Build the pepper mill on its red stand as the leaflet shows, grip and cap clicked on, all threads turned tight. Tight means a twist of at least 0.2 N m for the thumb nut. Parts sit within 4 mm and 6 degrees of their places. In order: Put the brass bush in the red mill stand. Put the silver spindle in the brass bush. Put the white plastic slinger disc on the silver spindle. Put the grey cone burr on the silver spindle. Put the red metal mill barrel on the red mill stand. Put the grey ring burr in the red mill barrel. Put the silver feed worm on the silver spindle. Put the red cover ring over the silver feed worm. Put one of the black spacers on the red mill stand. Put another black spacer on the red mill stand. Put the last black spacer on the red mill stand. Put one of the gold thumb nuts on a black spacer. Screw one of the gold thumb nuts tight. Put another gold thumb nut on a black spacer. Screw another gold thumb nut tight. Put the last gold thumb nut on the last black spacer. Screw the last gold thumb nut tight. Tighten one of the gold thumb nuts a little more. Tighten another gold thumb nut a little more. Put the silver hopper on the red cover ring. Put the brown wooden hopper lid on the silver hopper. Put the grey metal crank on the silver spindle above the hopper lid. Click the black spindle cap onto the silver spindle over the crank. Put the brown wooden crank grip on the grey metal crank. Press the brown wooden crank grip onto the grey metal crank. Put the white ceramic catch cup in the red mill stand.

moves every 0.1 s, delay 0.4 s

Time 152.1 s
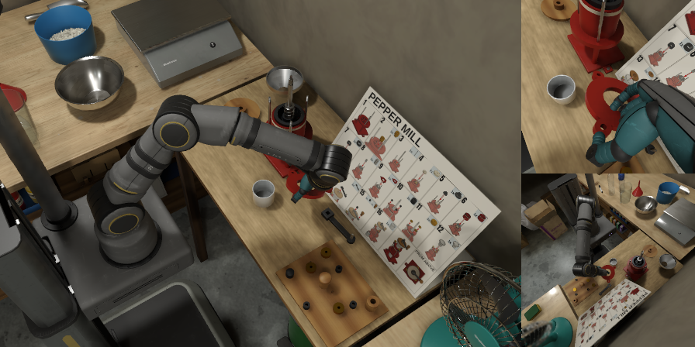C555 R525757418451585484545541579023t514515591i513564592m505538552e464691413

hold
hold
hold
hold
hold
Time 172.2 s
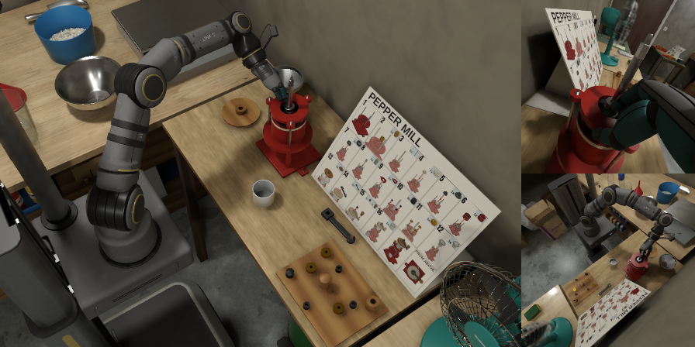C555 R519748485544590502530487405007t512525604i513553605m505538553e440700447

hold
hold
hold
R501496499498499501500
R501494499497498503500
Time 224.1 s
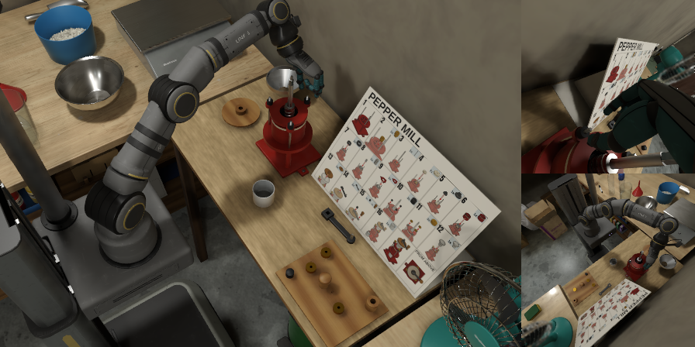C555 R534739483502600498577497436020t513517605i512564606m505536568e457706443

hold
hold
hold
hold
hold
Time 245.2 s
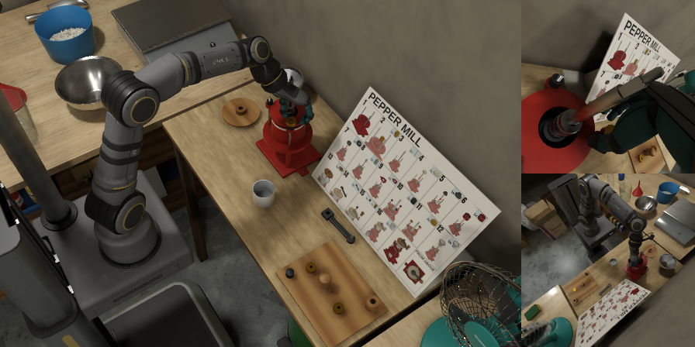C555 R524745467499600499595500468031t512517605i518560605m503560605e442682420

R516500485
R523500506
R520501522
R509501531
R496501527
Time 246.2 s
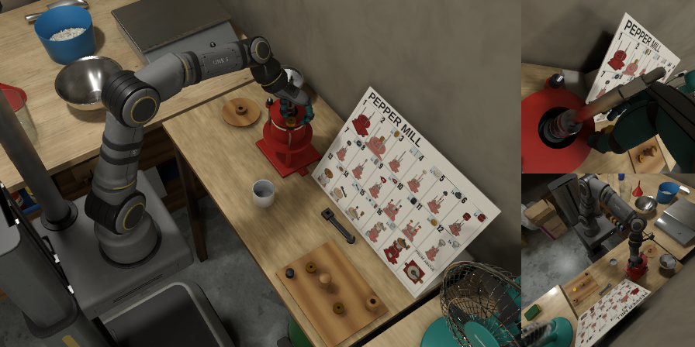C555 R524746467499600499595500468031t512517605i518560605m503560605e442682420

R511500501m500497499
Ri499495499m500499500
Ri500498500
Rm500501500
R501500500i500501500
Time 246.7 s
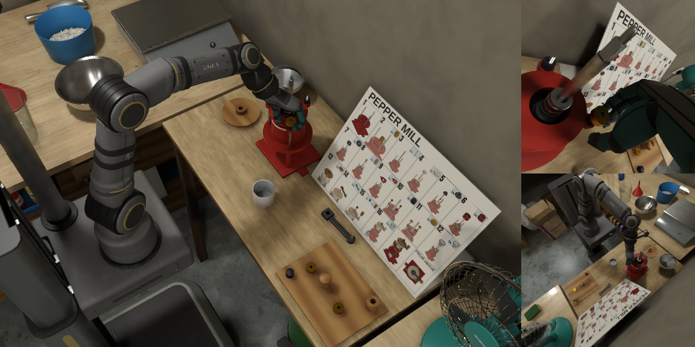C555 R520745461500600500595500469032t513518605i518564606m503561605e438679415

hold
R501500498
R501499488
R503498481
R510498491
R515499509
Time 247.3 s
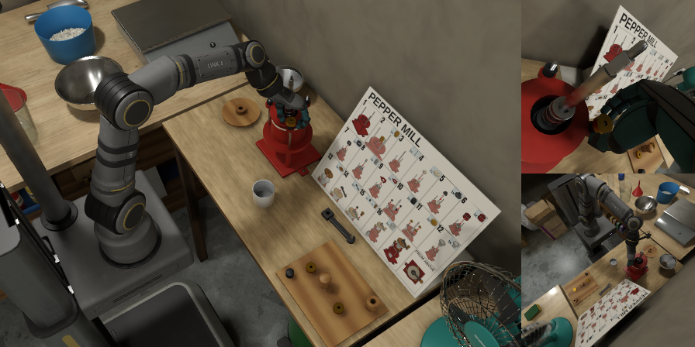C555 R522745463500600500595500468030t513518604i518560605m503561605e440681417

R511500525
R502500531t503503500
R490501522t506507500
R480501504
R479499484t501502500
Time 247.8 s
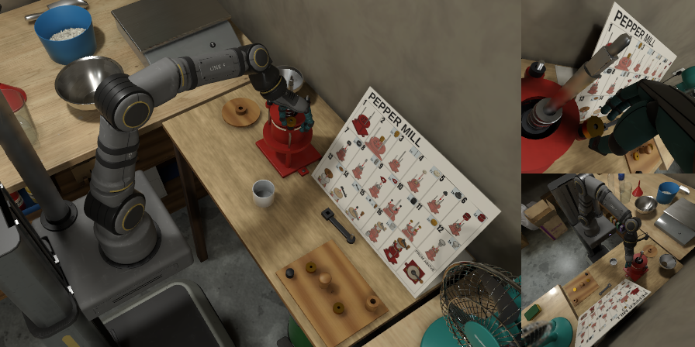C555 R525745461499600500595500468035t508513604i518561605m503561605e440680416

R485499471
R499500470m500495499
R511500476m500494499
R520500496t500499500i499495500m500498500
R523500514i500499500
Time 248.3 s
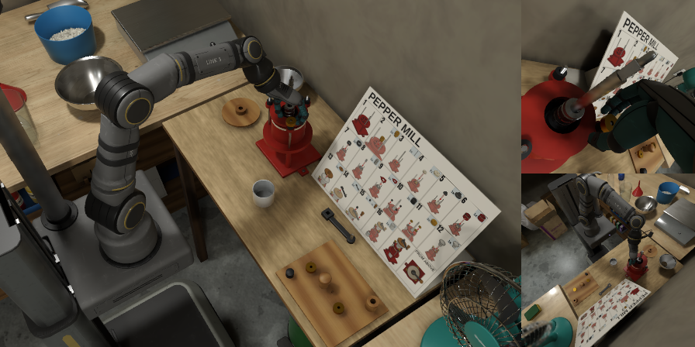C555 R520745465500600500595500469032t513518605i518561605m504566606e440681418

R514501527m500501500
R503501531t503503500
R490501521t505507500
R480501504
R479499484t500501500
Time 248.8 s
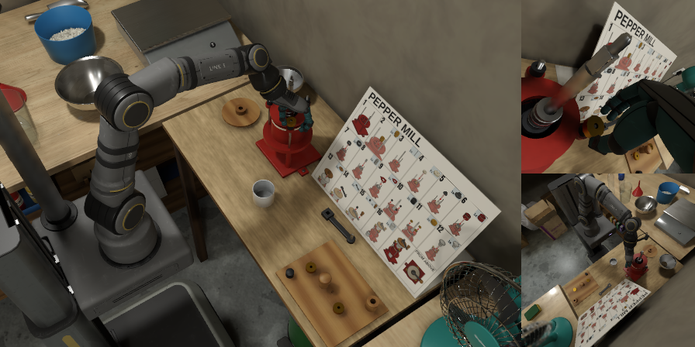C555 R524745460499600500595500468032t510515605i517560605m504560605e440680416

R485499471
R499500469
R511500477m499495499
R520500496i499496500m500498500
R523500514
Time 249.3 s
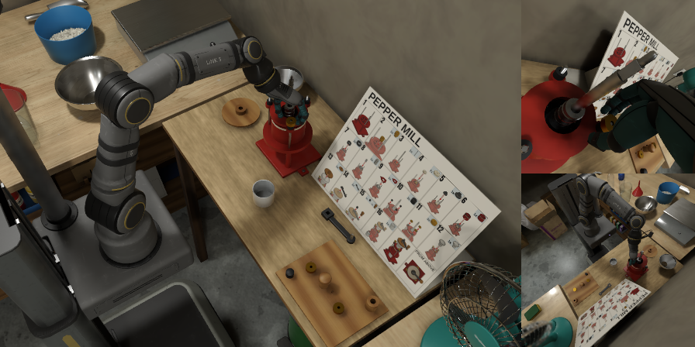C555 R520745465500600500595500469032t513518605i518561605m504565606e439681418

R514501527m500501500
R504500532m500501500
R500501525t506507500
hold
R499500505t501501500
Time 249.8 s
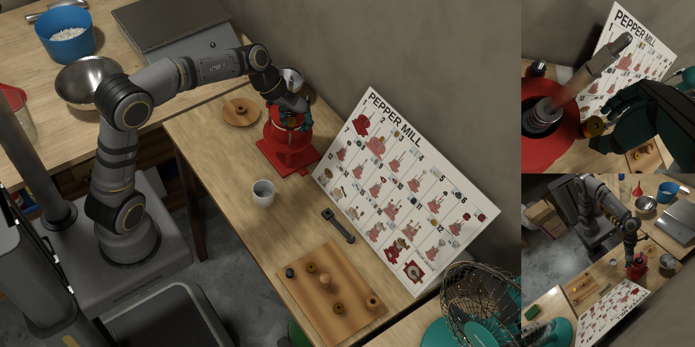C555 R524745461499600500595500468034t508514605i517560606m504560605e440680416

hold
hold
hold
R490500495
R481500490
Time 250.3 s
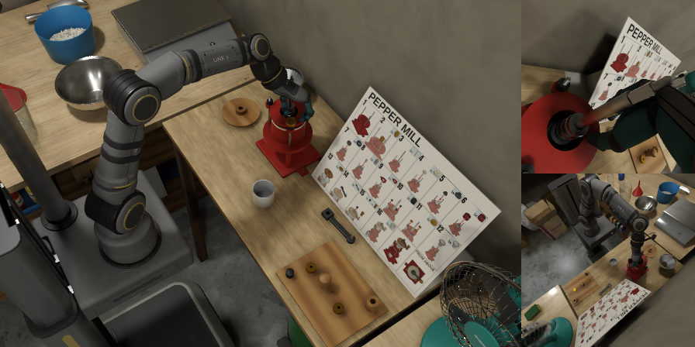C555 R525745468500600500595500468029t513519605i517560606m503561605e442683422

R480499478
R486499469
R499500468m499495499
R511500476m499494499
R520500496i500496499m500498500
R524501515
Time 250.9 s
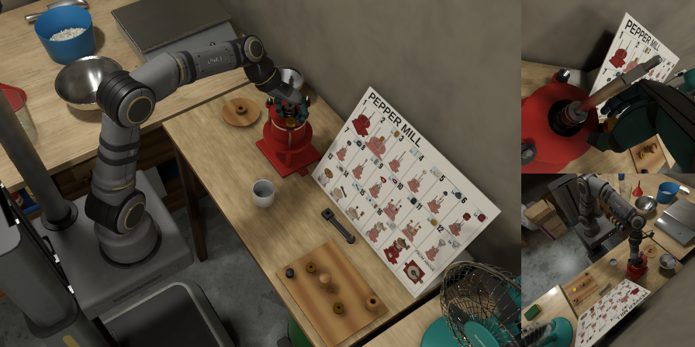C555 R521745466500600500595500469032t513518605i517560606m504565606e439681418

R515501528m500501500
R502500532i500501500
R490501521t506507499
R479501504
R479499484t500501500
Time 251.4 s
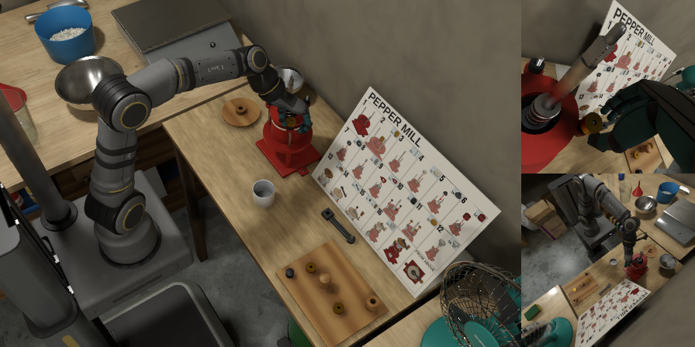C555 R524745460500600500595500468032t510516605i518560605m503560605e440680417

R485499471
R499500469m500495499
R511500476m500494499
R520500495i499495500m500498500
R523500514i500498500
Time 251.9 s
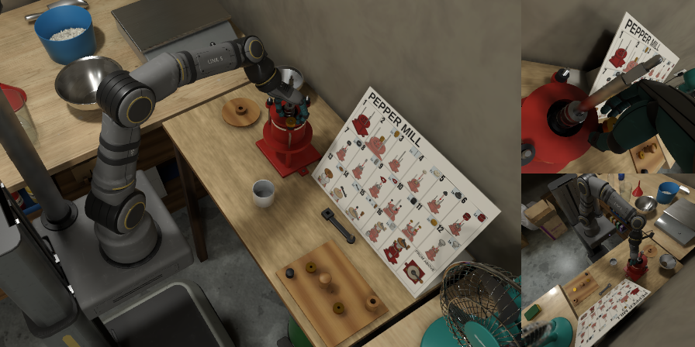C555 R521745466500600500595500469032t513519604i518561605m504565606e439681418

R515501527m500501500
R503501532
R490501521t506507500
R479501504i500501500
R478499484t501502500
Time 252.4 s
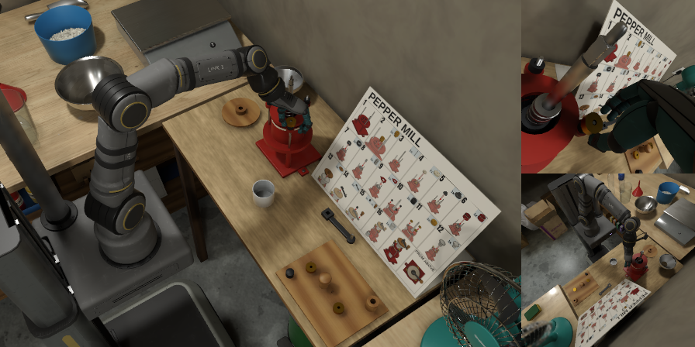C555 R524745460500600500595500468032t510516605i518560605m503560605e440680417

R485499473
R499500481t500499500m500495499
R509500494i499497500m500493499
R511501503i499494500m500498500
R509501505i499495499
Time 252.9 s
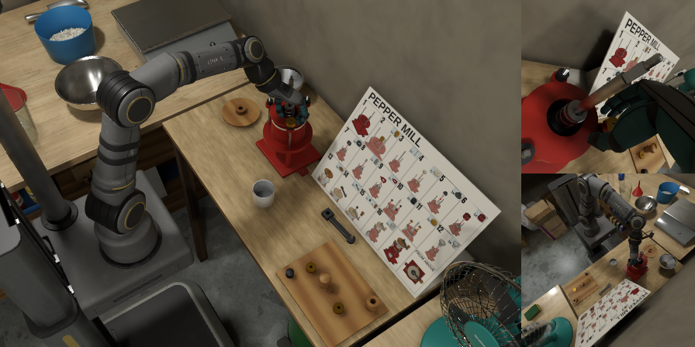C555 R521746466500600500595500469032t513519605i518561605m504565606e439681418

Ri500499500
hold
hold
Rt500498500i500503500m500503500
Rt500495500i500506500m500506500
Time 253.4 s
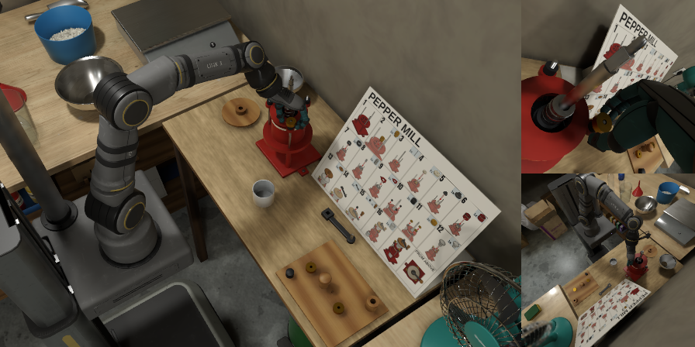C555 R522746462500600500595500468030t513518605i518560606m504560605e439681417

R500499499m500505500
hold
hold
hold
hold
hold
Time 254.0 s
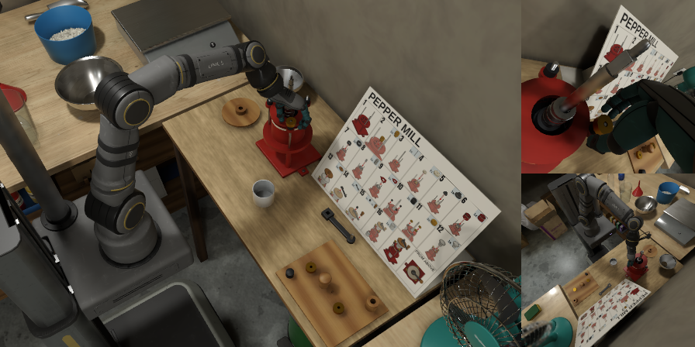C555 R522746463500600500595500468038t513514605i518565606m504565605e440681418

hold
R501499500
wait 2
R501498499
R501491499
R501483499
R505478495500496502500
R510478489500491504500
R520487474500485505500
R529497461501481505500
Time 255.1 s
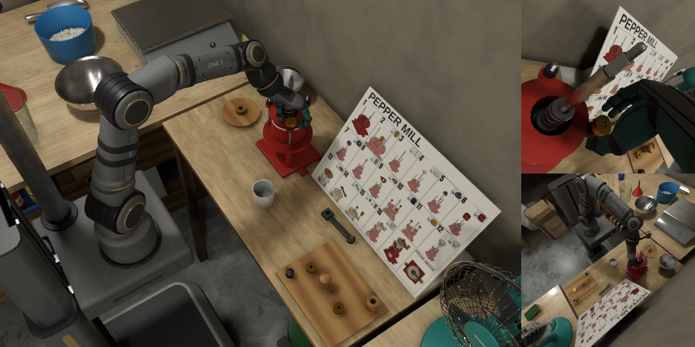C555 R522745463500600500595500468040t513513605i518566606m503566605e439681417

R535508449501480505500
R536515443500481504500
R533521440500481502500
R530524439500481501500
R525527437500482501500
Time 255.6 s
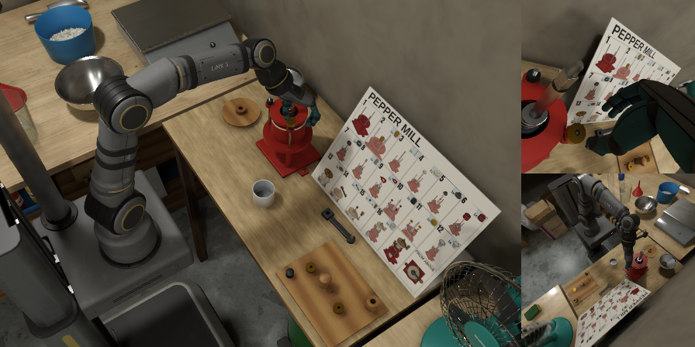C555 R527738456495600499598505482040t513513605i518566606m504566605e440680414

R521529437499482501500
R516531436500483500500
R511532436500482499500
R505533436500482499500
R499535437500482498500
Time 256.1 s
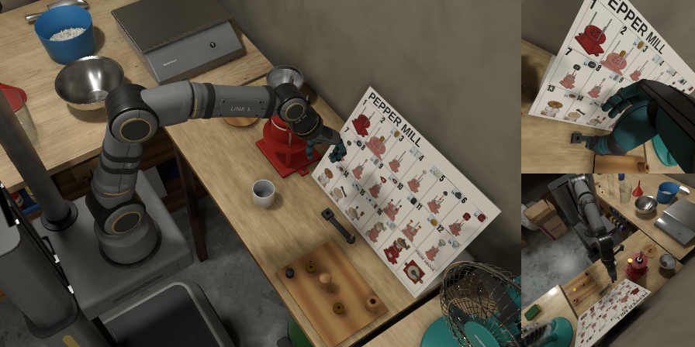C555 R539745435491600498599509506040t513513605i518566606m504566605e445680408

R493537439501483498500
R487539442501483497500
R482540447502484497500
R479541454503485496500
R481539465503487496500
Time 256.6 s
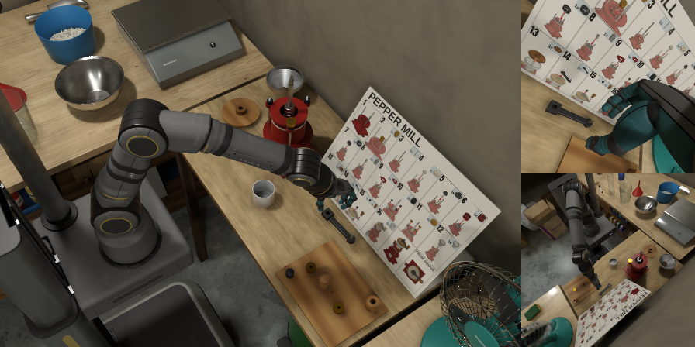C555 R545760407492600496594509533040t513513605i518566606m504566605e452682401

R485536476503490495500
R490525487
R495514494502497498500
hold
R500501499
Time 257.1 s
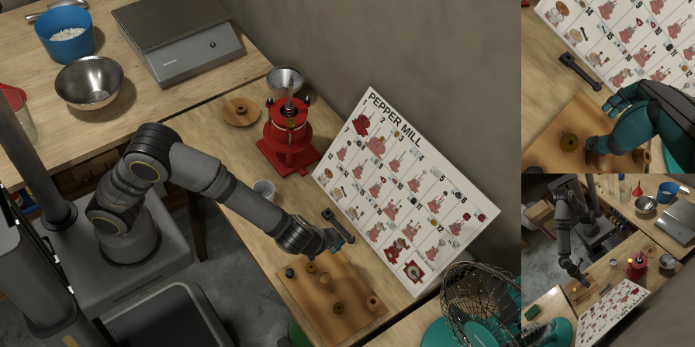C555 R538776386497600498585504553040t513513605i518566606m504566605e457685389

hold
hold
R498508504
R495516507
R494521508
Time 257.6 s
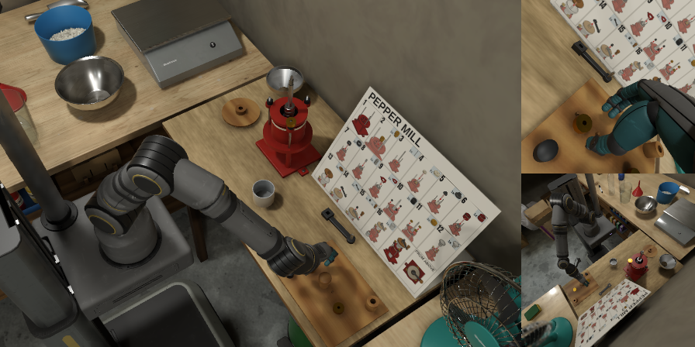C555 R536783383500600500582500557040t513513605i518566606m504566605e458687385

R494519507
R497513504
R498507503e504501502
hold
hold
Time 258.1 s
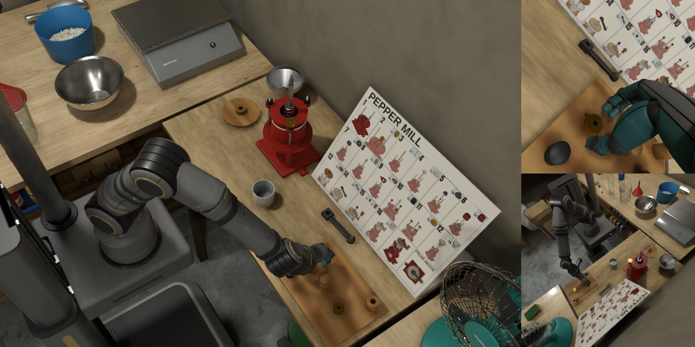C555 R534788384500600500582500557040t513513605i518566606m504566605e459688384

hold
hold
Rt500507500i500494500m500495500
hold
Rt500507500m500495500
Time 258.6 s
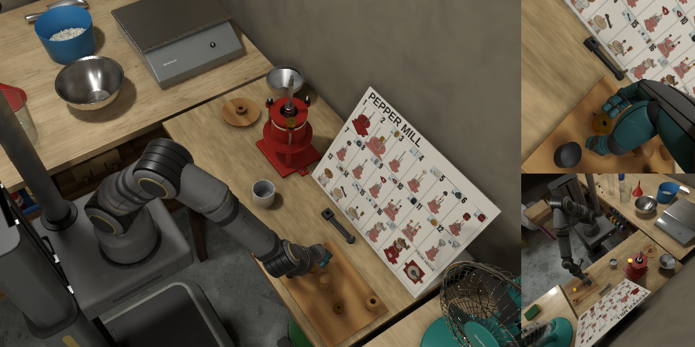C555 R534790385500600500582500557040t513513605i518566606m504566605e461688384

Rt500506500i500493500m500495500
Rt500505500i500494500m500495500
Rt500505500i500493500m500495500
Rt500505500i500493500m500495500
Rt500501499i500498499m500495500
Rt500503499i500496499m500499500
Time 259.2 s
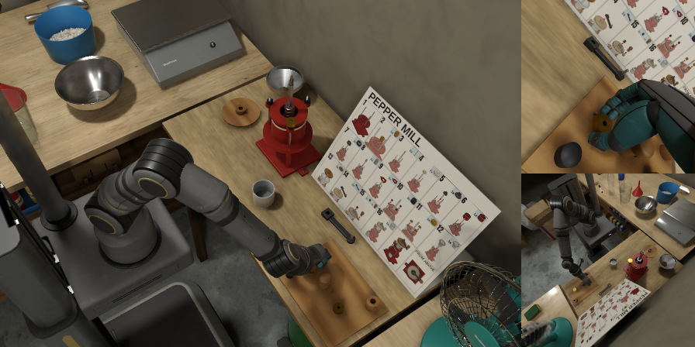C555 R534790385500600500582500557028t513520605i518560606m504560605e461688384

Rt501510498i500493498m500498499
Rt501516496i499489497m500497498
Rt502520494i499487496m500495498
R500496501m500495498
R499487503499499500500
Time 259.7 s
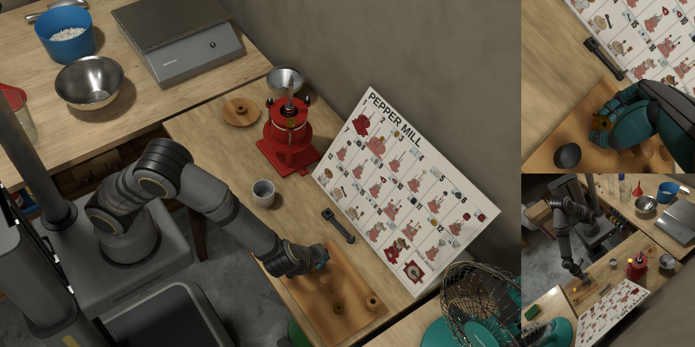C555 R534790385500600500582500557021t513521605i518555606m503554606e461688384

R494479511499499501500
R486475523499498501500t501515495i499489496
R479473536t501513496i500491497m501496498
R473472546500498501500i500490497
R471471553500497501500t501516496i499489497
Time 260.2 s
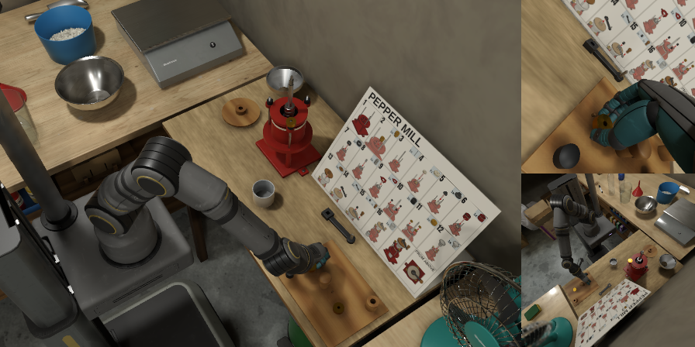C555 R533788386500600500582500558018t513524605i518554606m503554605e460688385

R470471557499497501500t501517495i499488496m500495498
R470471559500497502500t501518494
R472471560500497501500m500494498
R474470561500497501500
R476470561500497501500
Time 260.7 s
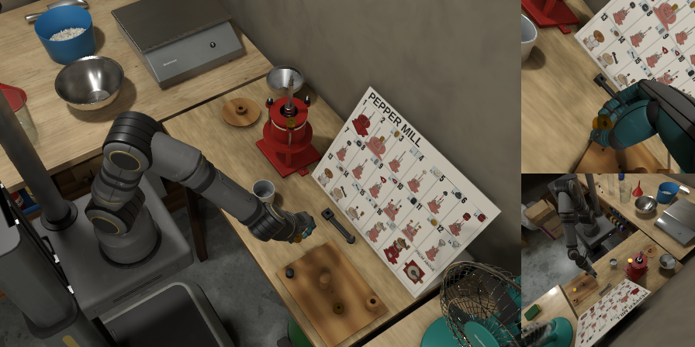C555 R525778399499600499580501559018t513523605i518554606m504555605e448680393

R478469562500497501500
R480469562500497501500
R483468563500497500500
R486467564501496500500
R489467564501496500500
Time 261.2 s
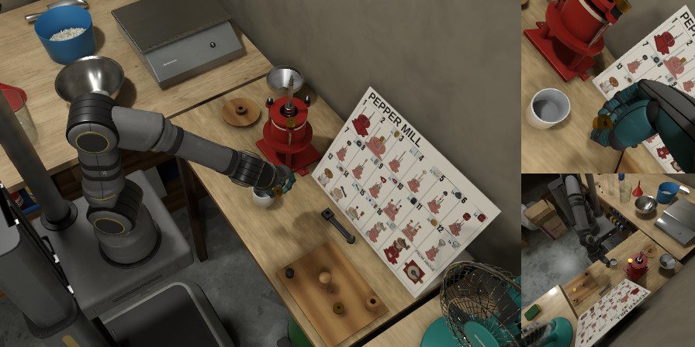C555 R512764427498600498578503563018t512524604i519553606m503555605e430676399

R492467564501496500500
R497467564501495500500
R501466564501495500500
R506469561501494500500t503517495
R512473556502493499500
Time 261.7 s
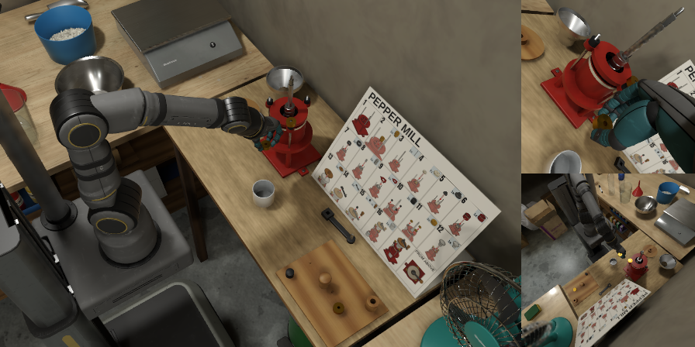C555 R506751452498600498574503567018t512524604i519553606m503555605e423676402

R513485544502493499500
R512500529502494498500
R507509516502495499500
R504508507
hold
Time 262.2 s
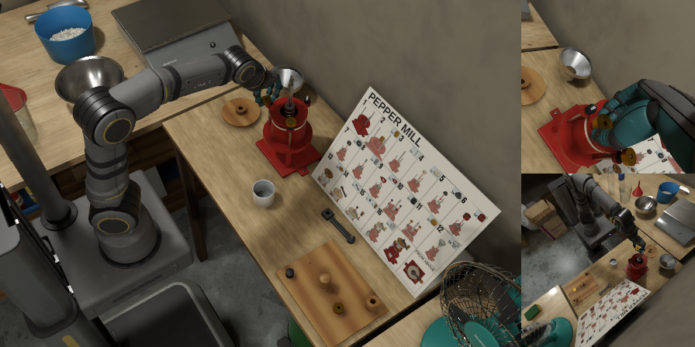C555 R506740475498600498569503572018t513524604i519553606m503554605e434677404

hold
hold
hold
hold
R500501499501500499500
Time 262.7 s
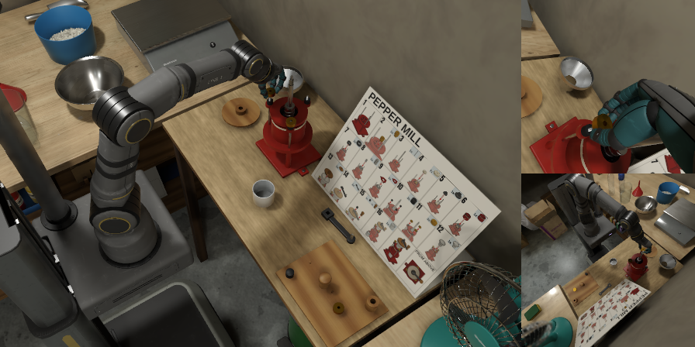C555 R509741483499600500564501577018t513524605i519553606m503554605e442678406

R500502499502500499500
R500503499
R500503500
R500504500
R501505500
R501506499
R501506499
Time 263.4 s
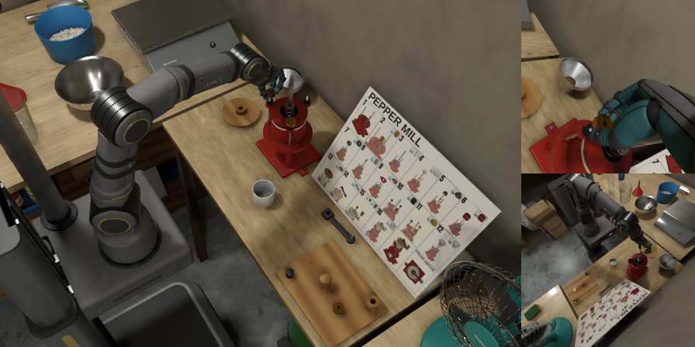C555 R509742483500600502564499577018t513524605i519553606m503554605e441678405

hold
hold
hold
hold
R501502500
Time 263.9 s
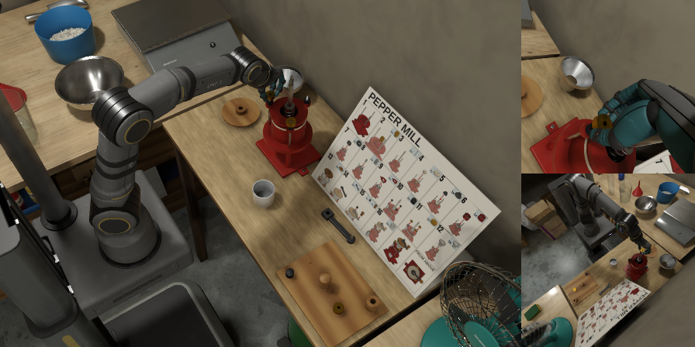C555 R509744483500600502564498577018t514523605i519553606m503554605e441678406

R501504500500501500500
R501504500500508500500
R501502500500515500500
R501501500500521501500
R501501500500523500500
R501501500500517500500
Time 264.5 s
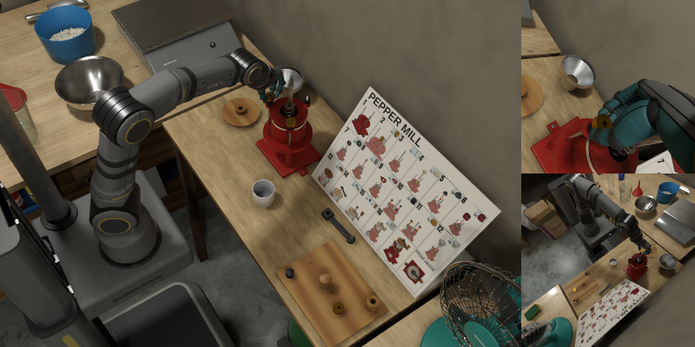C555 R509745483500600502565499576018t514523605i519553606m503554605e442678406

hold
R501501499500504500500
hold
hold
hold
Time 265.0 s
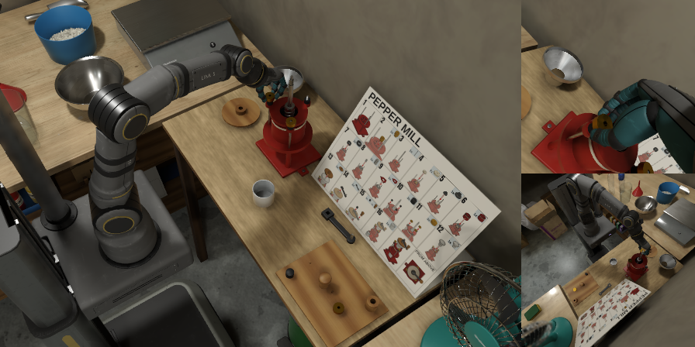C555 R509745483500600501582499558018t513523605i519553605m503554605e440678407

R501500500499500501500t500509498i499494498m500497499
R502500500498500501500t500499500i500499500m500499500
Ri500501500m500501500
Rt500499500i500502500m500502500
R501500499t500499500i500502500m500503500
Rt500498500i500503500m500503500
